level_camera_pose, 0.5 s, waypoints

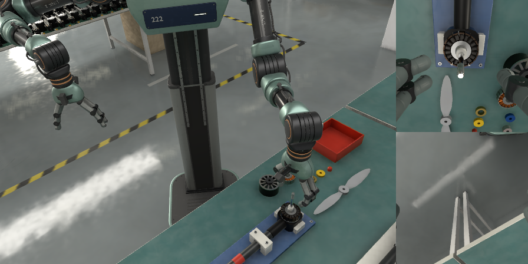R -431 574 782, 0 100 0, 100 0 4, 126, tips 0 -75 146, 12 74 147, -12 74 147. L 200 713 569, 0 100 1, -60 0 80, 67, tips 0 45 146, 12 -39 146, -12 -39 147. Base. Camera 868, -6 64 77, 100 10 0
R392644445500600500600500504126t500500500i500500500m500500500 L550678392500600501440500580067t500500500i500500500m500500500 B500500500

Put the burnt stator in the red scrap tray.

R392643446500600500600500504126 L550692392500600500440500580068t500498500i500497500m500497500
